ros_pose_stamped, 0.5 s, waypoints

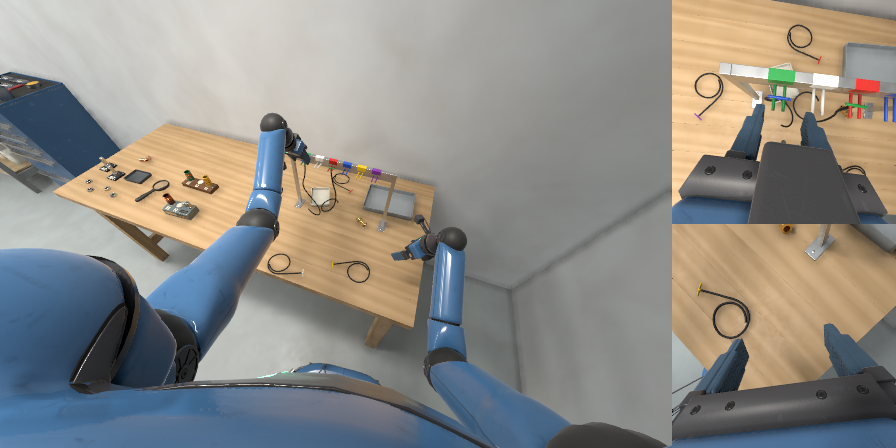R 586 -141 163, 32 36 -87, 72 -69 -2, 94. L 802 311 341, 52 -10 -85, -21 -98 -1, 47. Base. Head 12 52. Camera 104 16 877, 60 13 -79, 22 -98 0
right_pose: {position: {x: 0.5859, y: -0.1413, z: 0.1626}, orientation: {x: -0.892, y: -0.377, z: -0.226, w: 0.109}}
right_gripper: {position: 0.0940}
left_pose: {position: {x: 0.8016, y: 0.3111, z: 0.3405}, orientation: {x: 0.956, y: -0.103, z: 0.272, w: 0.024}}
left_gripper: {position: 0.0475}
base: {forward: 0.0000, left: 0.0000, turn_left: 0.000}
head: {pan: 0.218, tilt: 0.908}

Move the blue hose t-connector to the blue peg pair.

right_pose: {position: {x: 0.5855, y: -0.1411, z: 0.1629}, orientation: {x: -0.891, y: -0.377, z: -0.226, w: 0.109}}
left_pose: {position: {x: 0.8318, y: 0.3133, z: 0.3053}, orientation: {x: 0.957, y: -0.098, z: 0.273, w: 0.027}}
